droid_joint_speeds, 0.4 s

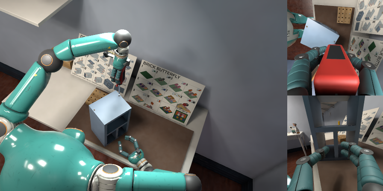R joints 63 84 -115 122 58 54 80, 322 -175 105, 45 89 -1, 89 -45 0, 30, tips 0 -24 145, 12 23 146, -12 23 146. L joints 138 24 -91 48 -51 103 56, 471 -54 436, 0 0 -100, 100 0 0, 35, tips 0 25 144, 12 -27 146, -12 -27 145. Torso joints 471. Base. Camera -184 -345 1284, 58 13 -80, 40 -91 13

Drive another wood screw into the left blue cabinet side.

[0.00, 0.00, 0.00, 0.00, 0.00, 0.00, 0.00, 0.77, 0.000, 0.000, 0.000, 0.000, 0.000, 0.000, 0.000, 0.000, 0.000, 0.00, 0.01, 0.00, 0.01, 0.00, -0.01, 0.00, 0.84, 0.000, 0.000, 0.000, 0.000, 0.000, 0.000, 0.000, 0.000, 0.000, 0.000, 0.000, 0.000, 0.000]
